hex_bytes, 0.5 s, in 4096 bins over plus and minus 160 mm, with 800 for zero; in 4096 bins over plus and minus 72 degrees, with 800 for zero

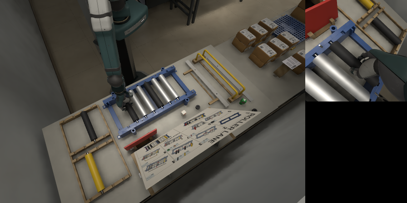R -157 833 397, 52 82 22, -68 56 -47, 7, tips 24 49 121, 21 95 125, 5 49 74. Base. Camera 902, -3 90 44, 100 3 0

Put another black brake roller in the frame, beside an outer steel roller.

7FB8028068008008008C87DC55E8D680A9427FE8007A47A9800800800
